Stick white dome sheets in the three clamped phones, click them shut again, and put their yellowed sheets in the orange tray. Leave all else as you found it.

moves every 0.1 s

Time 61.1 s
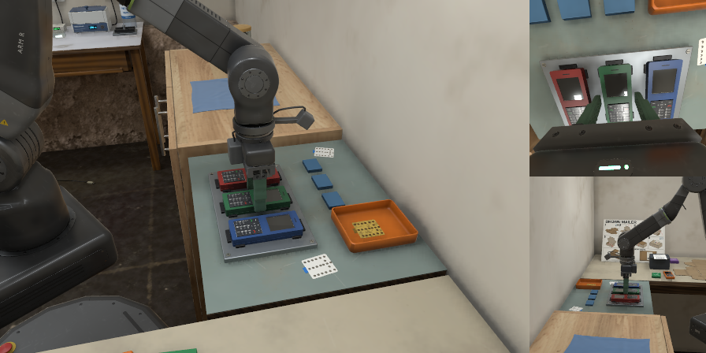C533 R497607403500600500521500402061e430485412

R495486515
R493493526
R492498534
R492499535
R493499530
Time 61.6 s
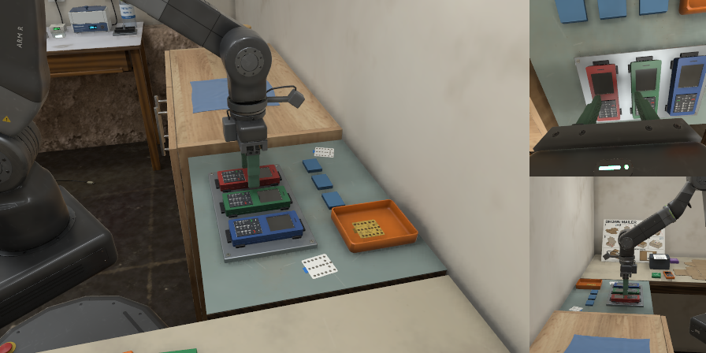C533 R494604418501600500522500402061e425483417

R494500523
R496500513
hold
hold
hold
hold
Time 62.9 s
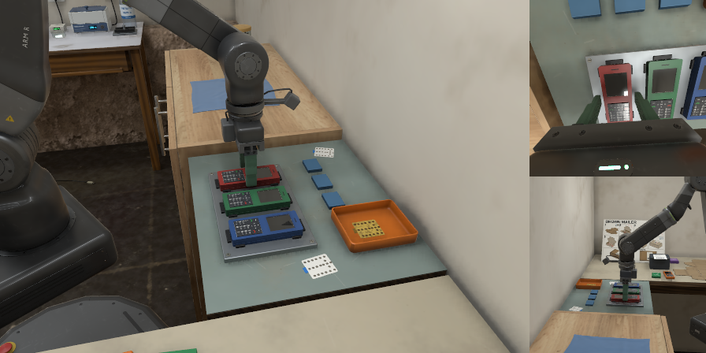C533 R493608423500600500521500402061e426484420

hold
hold
R499500501500500500481
hold
hold
hold
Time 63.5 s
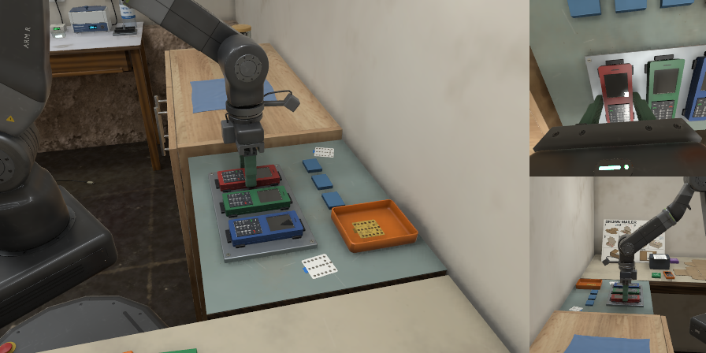C533 R493608423500600500521500402052e427484420

R499499500
hold
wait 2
R499494500
R499488500
R499485500
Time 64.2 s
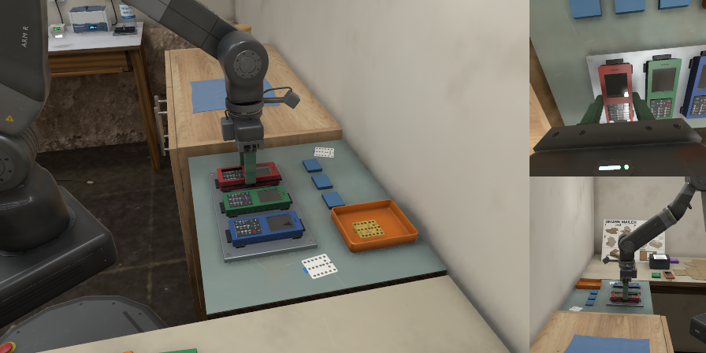C533 R493606423500600500521500402052e425484420

R500484503
R501487518
R502491535
R503495546
R503500547
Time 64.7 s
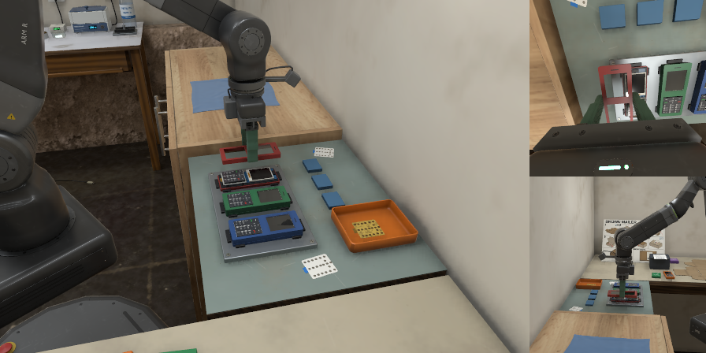C533 R494600435500600500521500402052e422483424

R503509539
R502517526
R501522513
R499521504
R499517500
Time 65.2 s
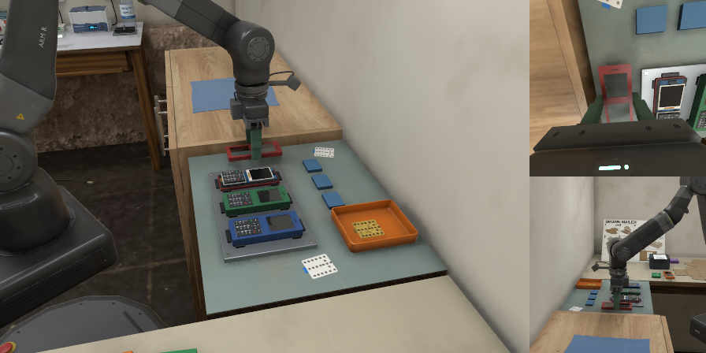C533 R495609448500600500521500402052e429487431

R499511499
R499506499
hold
hold
hold
R499499500500500500510
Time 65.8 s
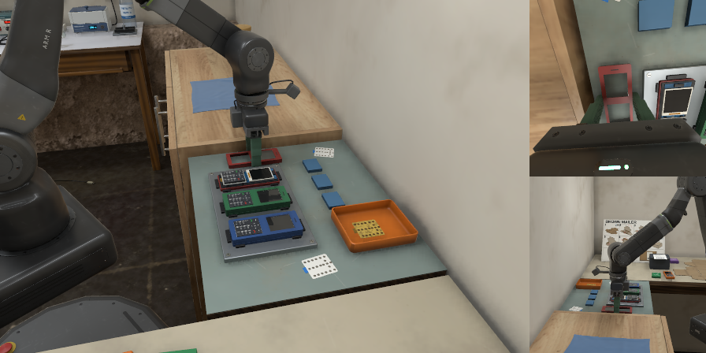C533 R495612448500600500521500402052e430488432

R499499500500500500509
hold
hold
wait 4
R499493500
R499486498
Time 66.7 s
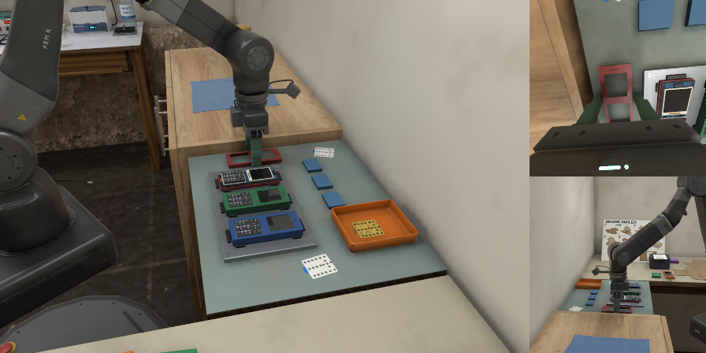C533 R495611448500600500521500402061e430488432

R496480491
R493478482
R489485472
R486494465
R485499461
